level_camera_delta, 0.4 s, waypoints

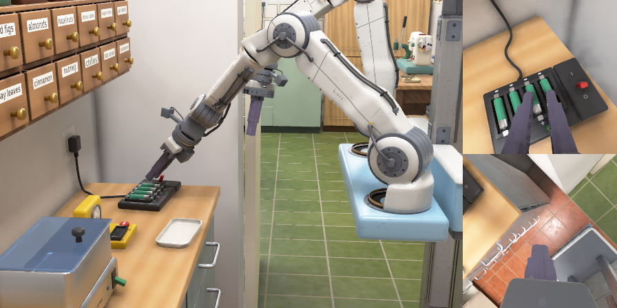R 51 394 1560, -18 98 -12, 83 22 52, 0. L -204 477 1438, -59 75 31, 50 4 86, 17. Camera 543, 0 28 96, 100 1 0

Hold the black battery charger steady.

R461514477486542505501 L516501504500526499483
